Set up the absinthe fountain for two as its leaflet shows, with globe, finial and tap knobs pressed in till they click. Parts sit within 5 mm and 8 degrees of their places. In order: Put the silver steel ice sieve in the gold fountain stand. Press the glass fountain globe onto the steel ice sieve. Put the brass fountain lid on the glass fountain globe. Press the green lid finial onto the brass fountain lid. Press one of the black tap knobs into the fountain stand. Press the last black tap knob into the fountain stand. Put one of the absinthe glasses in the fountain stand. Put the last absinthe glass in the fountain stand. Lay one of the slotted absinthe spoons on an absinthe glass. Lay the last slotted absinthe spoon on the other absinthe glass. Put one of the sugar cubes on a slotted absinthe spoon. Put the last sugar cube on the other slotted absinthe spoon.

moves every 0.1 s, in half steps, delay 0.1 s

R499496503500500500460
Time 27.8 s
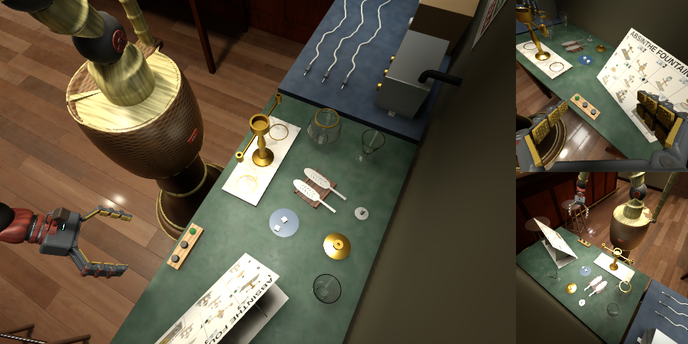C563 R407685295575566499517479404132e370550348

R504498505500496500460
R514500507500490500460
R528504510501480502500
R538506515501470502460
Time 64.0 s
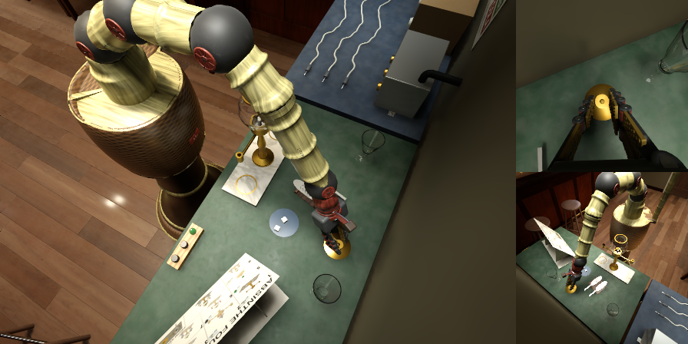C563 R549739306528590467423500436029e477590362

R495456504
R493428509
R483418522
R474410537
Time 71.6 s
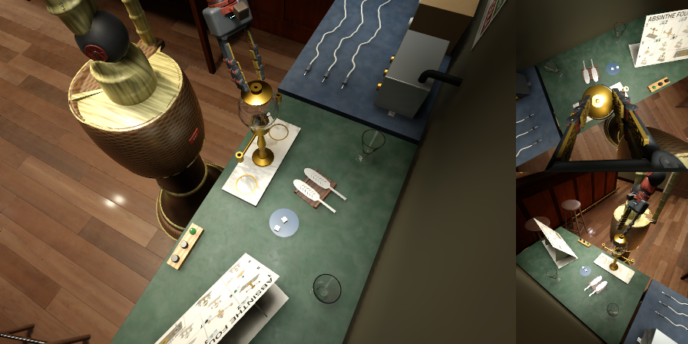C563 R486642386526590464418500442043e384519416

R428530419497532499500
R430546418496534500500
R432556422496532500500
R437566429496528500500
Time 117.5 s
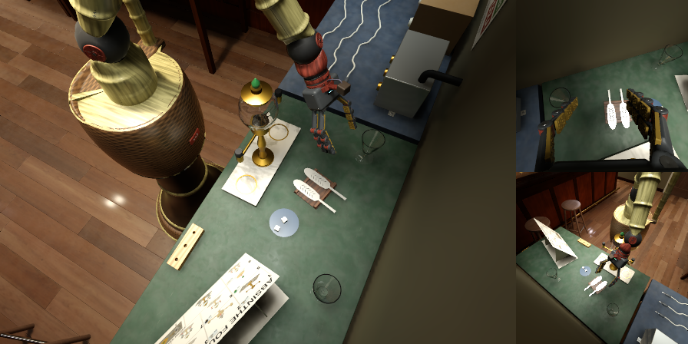C563 R553687372541581459430499429100e460548408

R573548557498496494500
R571550558496498495500
R569548554495498493500
R565546549494498491500
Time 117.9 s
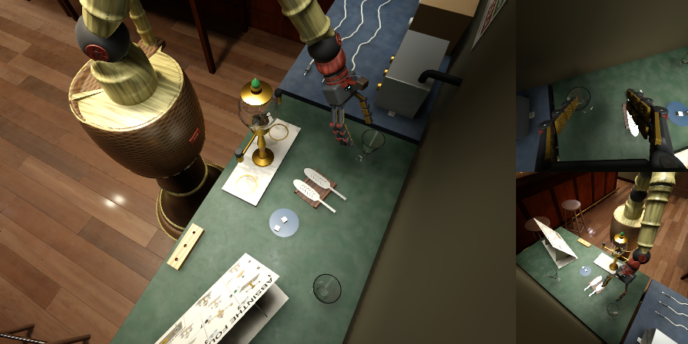C563 R569698384544579457431499428100e473561415

R553540541497498493500
R541530533497498493500
R528518521
R516510513498498496500
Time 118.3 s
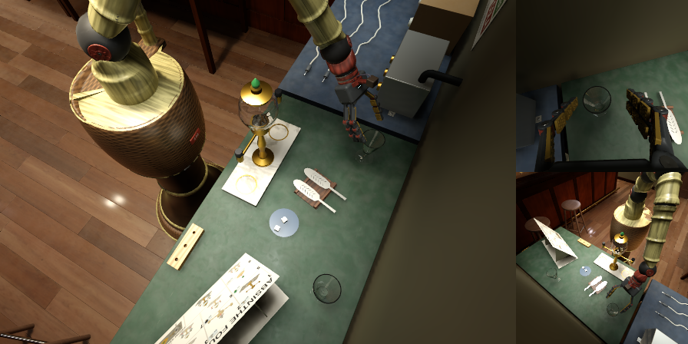C563 R578706390547576455431500428100e479569419

R507502506
hold
hold
R497498499
hold
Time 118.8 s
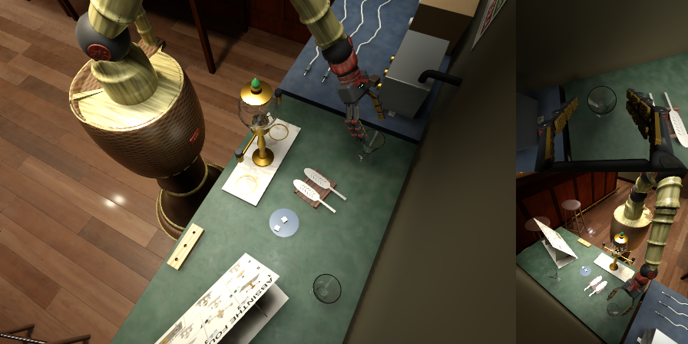C563 R580707392548576455432500427100e481572420

hold
R496496500
hold
hold
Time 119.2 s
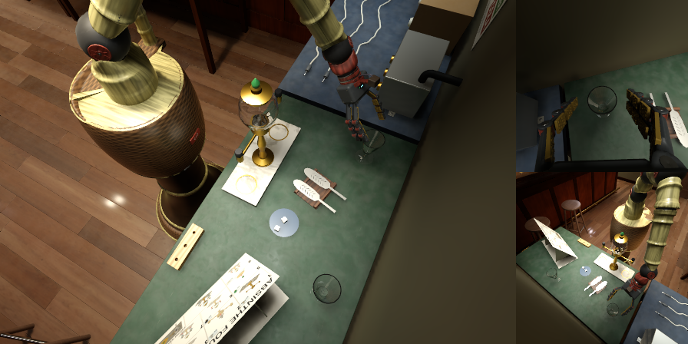C563 R580707392548576455432500427100e481572420

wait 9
R500508496500500500494
R505522491
R506530489
R506530489
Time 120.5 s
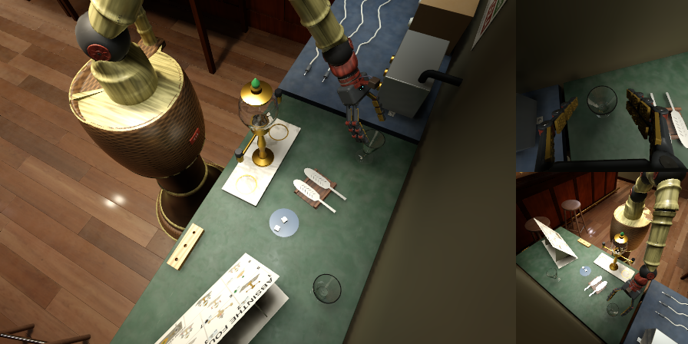C563 R581709391548576455432500427100e482574420

R505526491
R503524492499500498500
R503518492
R501514493
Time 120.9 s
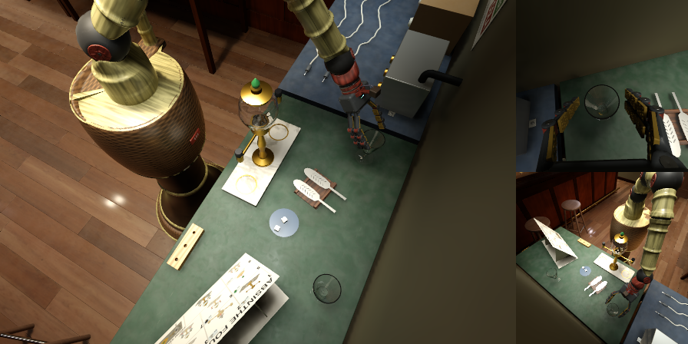C563 R583716389547576455432500427094e485580419

hold
R497498499
hold
R496496500500500500460
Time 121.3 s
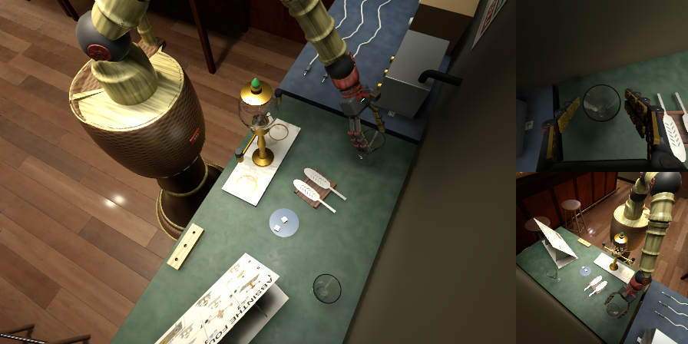C563 R583718389548575455432500427094e486582418

R497496499500500500460
R497496499502500499460
hold
hold
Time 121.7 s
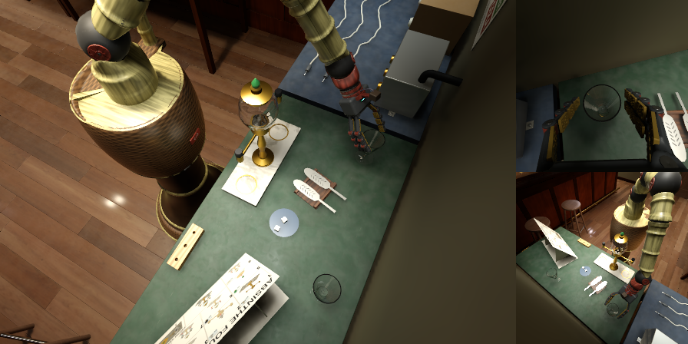C563 R584718389548576456432501427091e486582418

R495496498500500500460
R496496500500500500460
R496498500500500500490
R497498499500500500490
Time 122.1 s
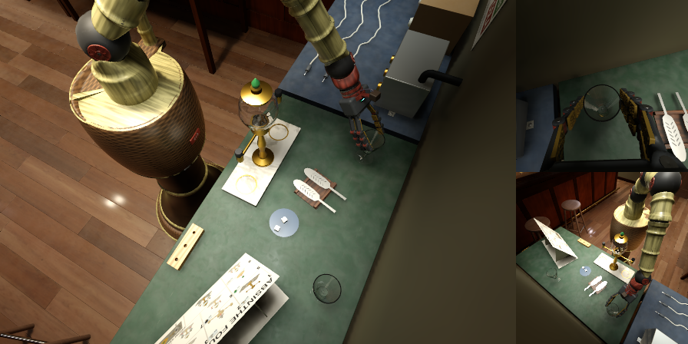C563 R583718389548576456432500427074e486582418

R497498499500500500490
hold
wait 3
R497478499
R494458500
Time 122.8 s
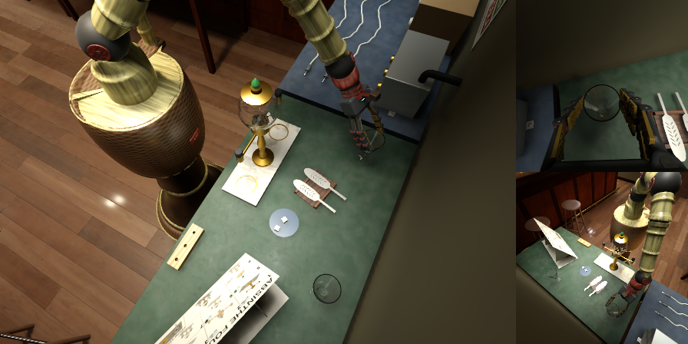C563 R583718389548576456432500427073e486581418

R485436510499498498500
R465432525499496498500
R443444547499492498500
R426466562500490500500
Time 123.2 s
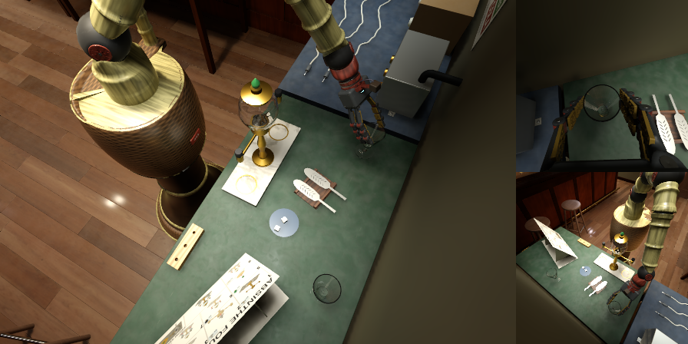C563 R581708391549575456433501426073e481573419

R418482570498492501500
R418484570499492503500
R416486569
R413488568503498501500
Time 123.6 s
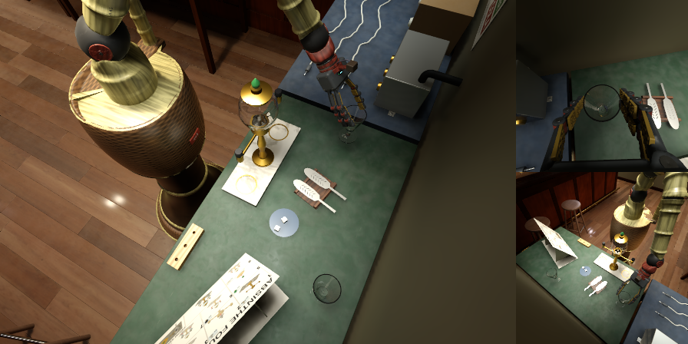C563 R565703405552575459438500422073e471563426

R410490566
R410490566501502502500
R410492565
R410494565
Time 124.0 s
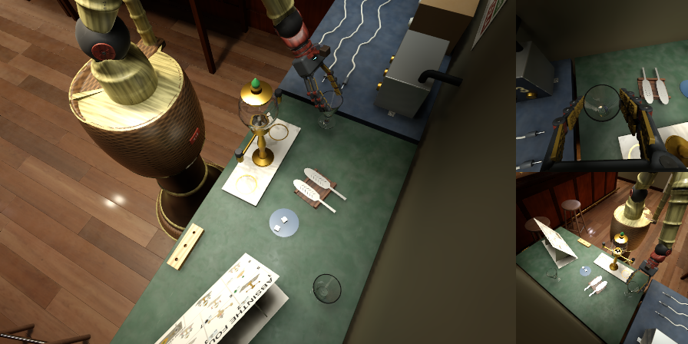C563 R547701420552576460439501421073e461557434

R408496561499500498500
R407496557
R403498552497498497500
R400500547497498497500
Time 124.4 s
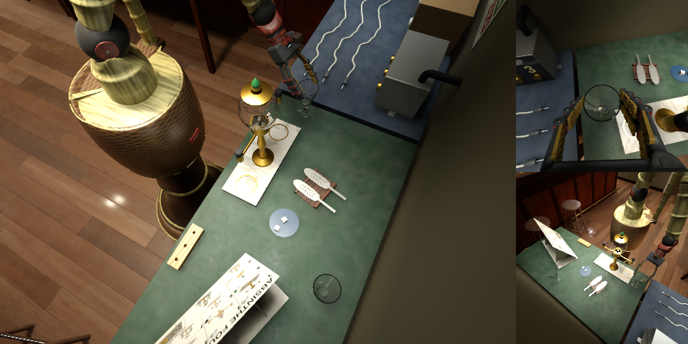C563 R526701434553575460439501421073e448553445

R396506531497498499500
R395510517500498500500
R393516496
R395520480501498502500
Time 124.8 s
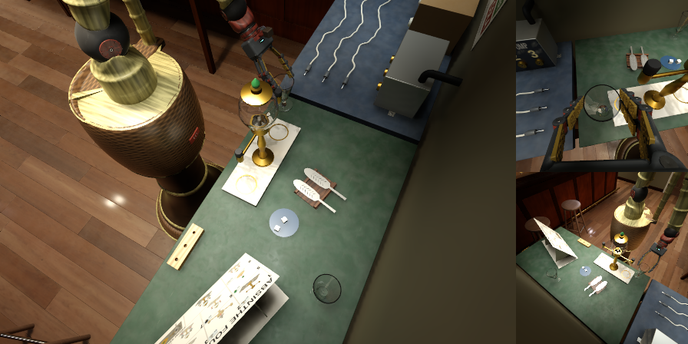C563 R507702440555573459440500420073e441552450

R404522461502498506500
R424522446
R475518439502500504500
R525510438
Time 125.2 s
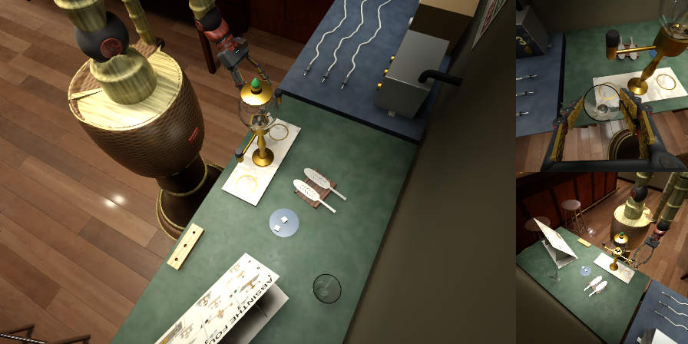C563 R488707434554575461441501419073e434553448

R555502445501502502500
R560500450
R554500459
R544502465
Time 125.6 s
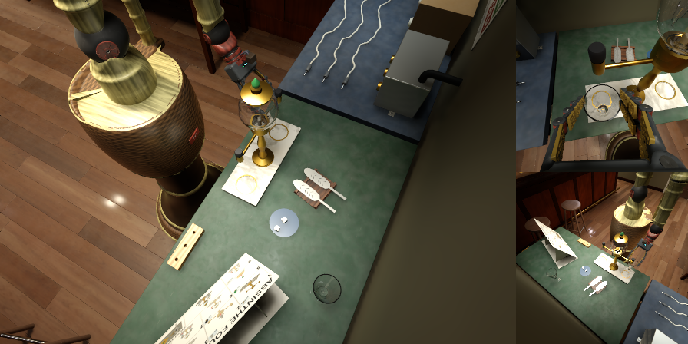C563 R497709422552576462441500419073e441555439

R528506478
R514508488
R505506496
Re541498509
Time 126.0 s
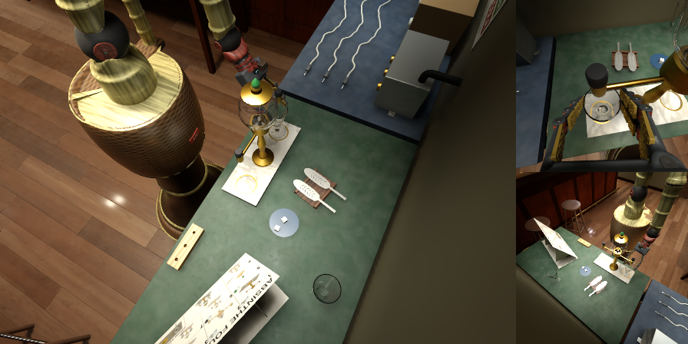C563 R505712416553576461441500419073e445558435

Re539494510
Re528496506
hold
R497496497
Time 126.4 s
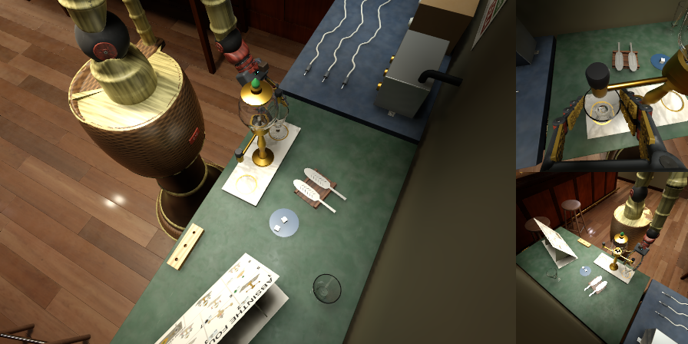C563 R505712416553576461441500419073e448557436

hold
hold
Re521496504
hold
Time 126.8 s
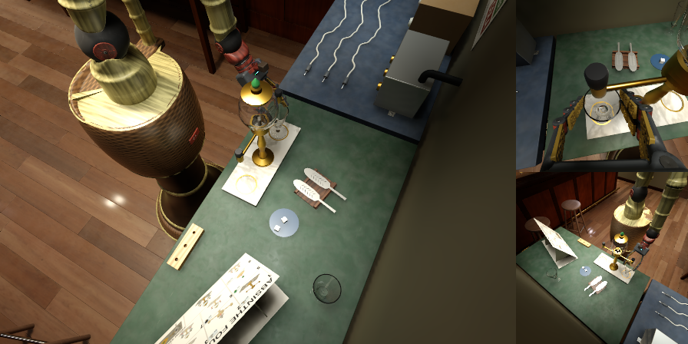C563 R505712416553576461441500419073e448557436

Re516498502
hold
hold
hold
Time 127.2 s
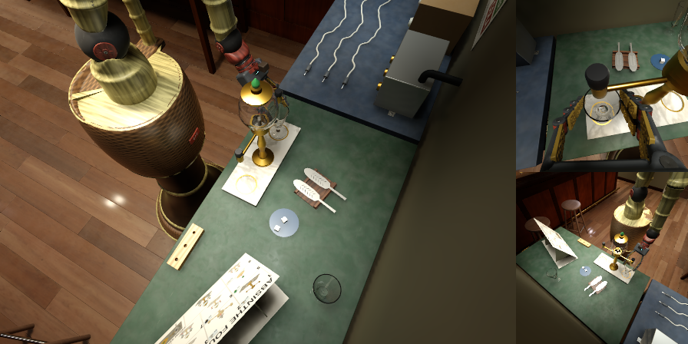C563 R505712416553576461441500419073e449557437

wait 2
R499502503
R500508504
R500510504
R496506502
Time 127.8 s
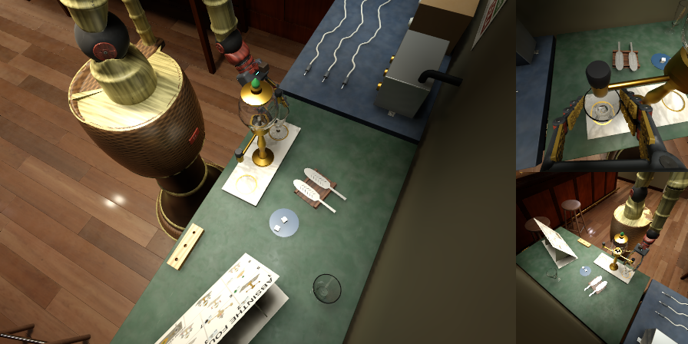C563 R505714417553576461441500419073e451559438

R496502500
hold
hold
R497498499500500500518
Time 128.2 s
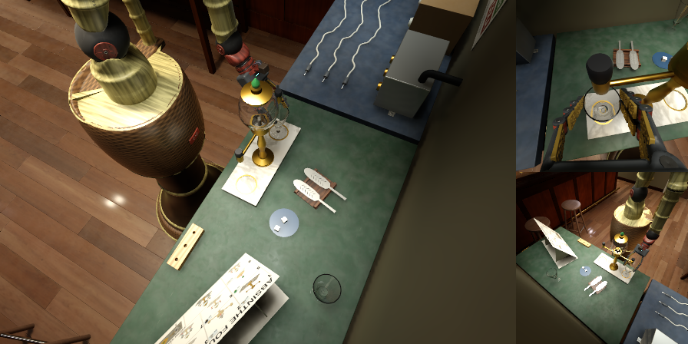C563 R505715417553575461441500419073e451560438

hold
hold
hold
hold
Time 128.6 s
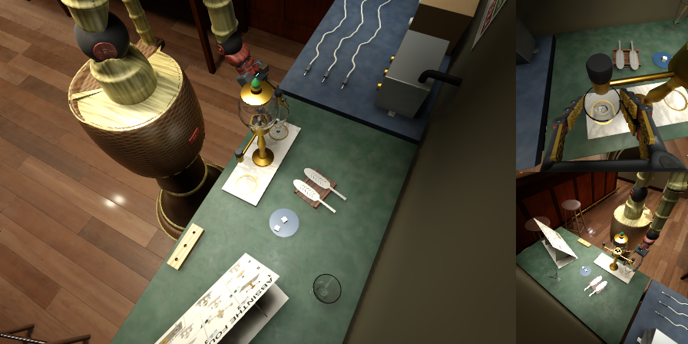C563 R505715417553575461441500419075e451560438

R499496498
hold
R497496499
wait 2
R484484509
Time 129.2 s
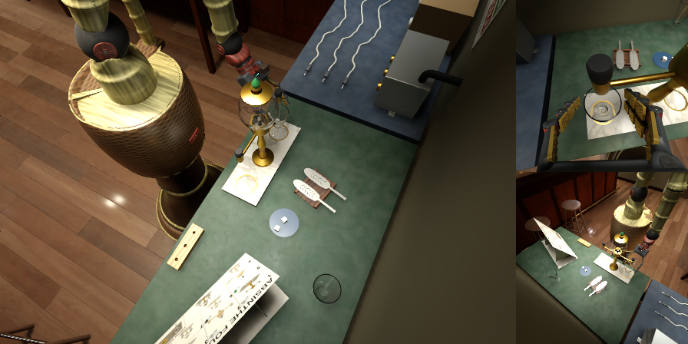C563 R505715417553575461441500419092e451560438

R469470519
R456454531
R452440537500502500508
R469418536501508502500
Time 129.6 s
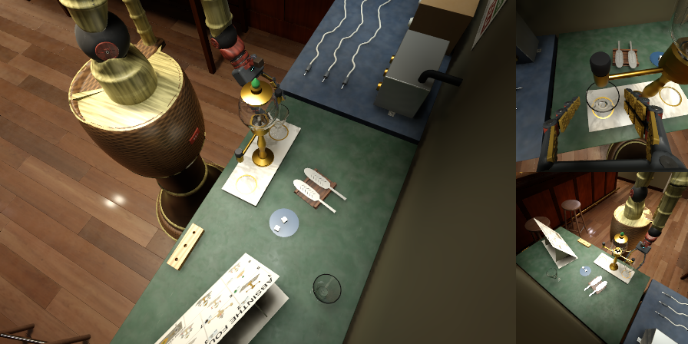C563 R500710421553575461441500419092e445555440

R490400530503514501500
R510390524503516503500
R519388516502516504500
R536394498501514502500
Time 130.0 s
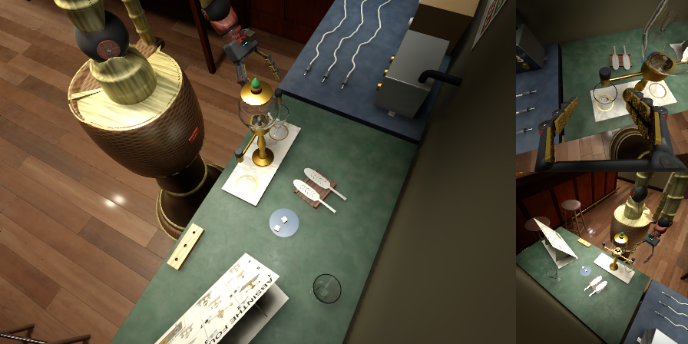C563 R497690428550576458435501424100e432539439

R552406479500512500500
R571426456
R580444442497500499500
R584460431497496499500
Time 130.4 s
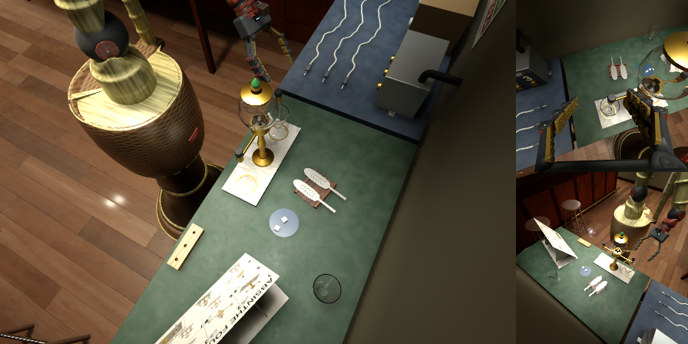C563 R510670423545577455429501429100e426529430

R583468428498496496500
R577480419498496496500
R571492413
R559510407
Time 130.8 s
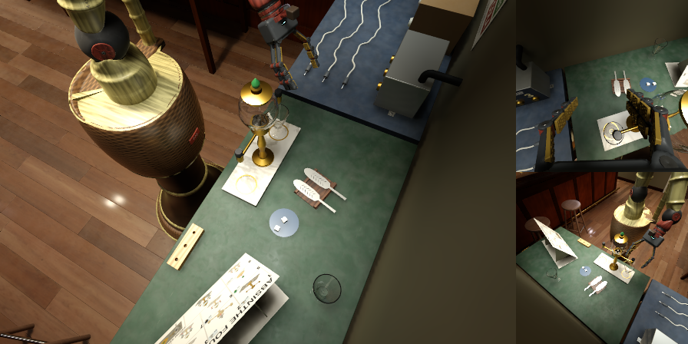C563 R525666409547577456431500427100e430530425

R551522402
R543528398499502498500
R540528397499504498500
R537526399499504498500
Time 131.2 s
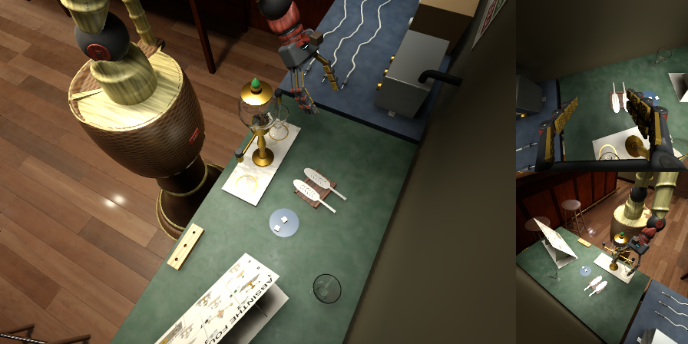C563 R538670389547577456431500427100e440534418

R535522404499504498500
R529514417
R521510433497504499500
R513506452
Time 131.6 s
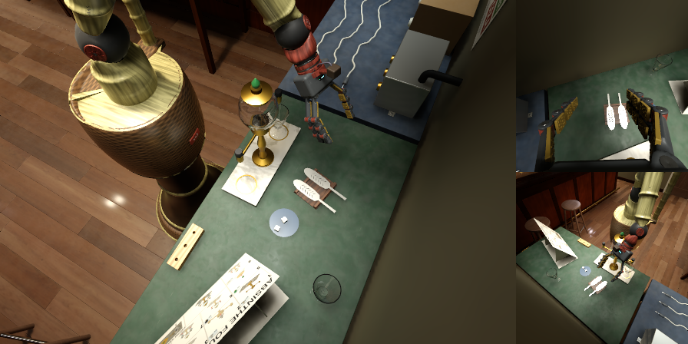C563 R546675370546577455429500429100e449540409

R507504469
hold
R498498496499500498500
hold
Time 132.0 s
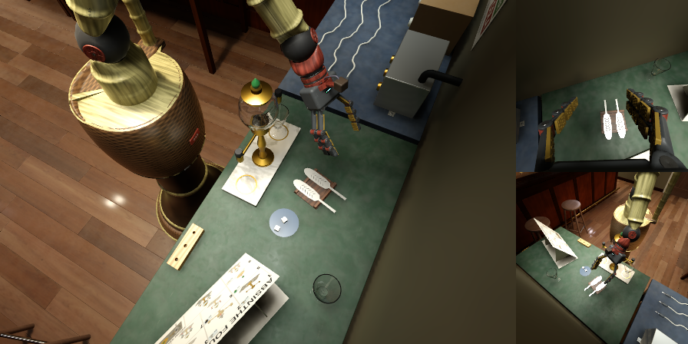C563 R548677362545576453428500430100e451542406

hold
hold
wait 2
R497498499
hold
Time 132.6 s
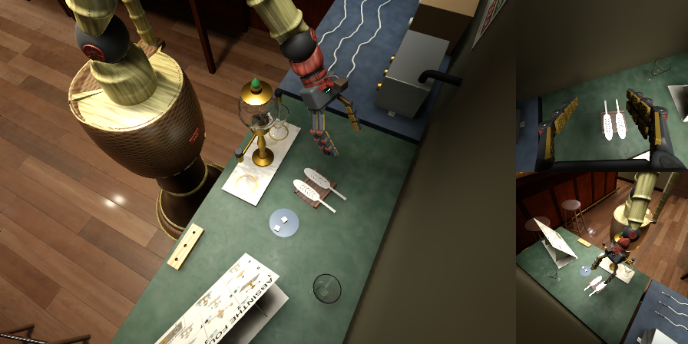C563 R548677362546576453428500430100e451542406

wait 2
B500497500
B499490500
B498479500
B497468500
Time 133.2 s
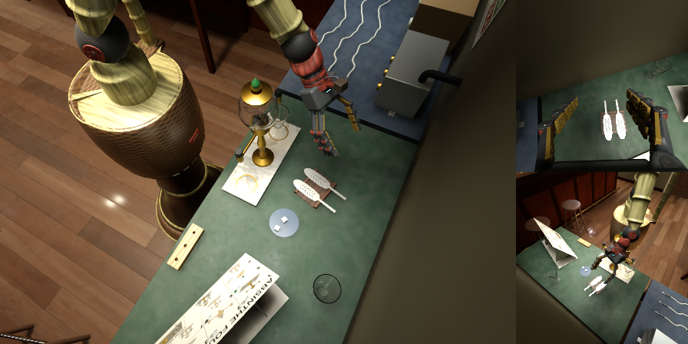C563 R548677362546576453428500430100e451542404

B496458501
B496450501
B495443500
B495437500
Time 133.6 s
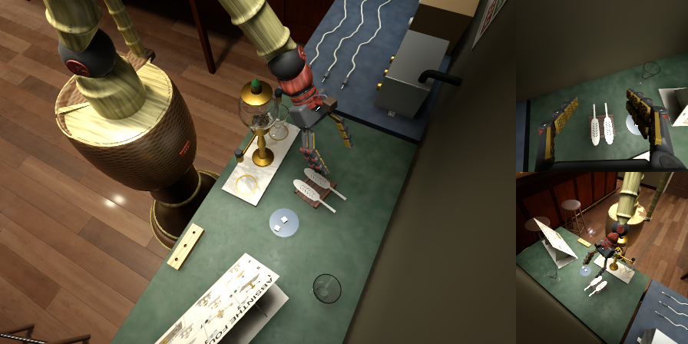C563 R540677346546576453429500430100e442542389

B494434500
B494434501
B494436501
B495440500
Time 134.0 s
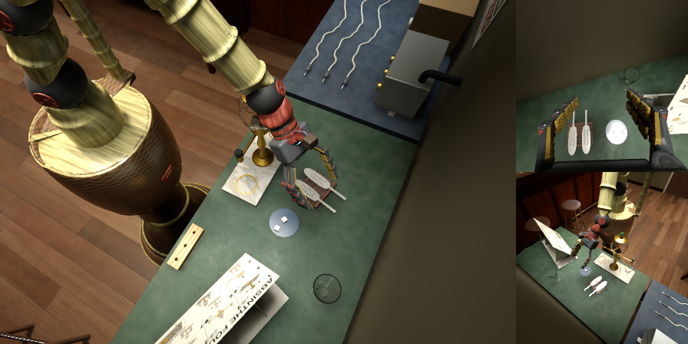C563 R526677320546576453429500430100e427542361

B495445500
B496452500
B497462500
B498472500
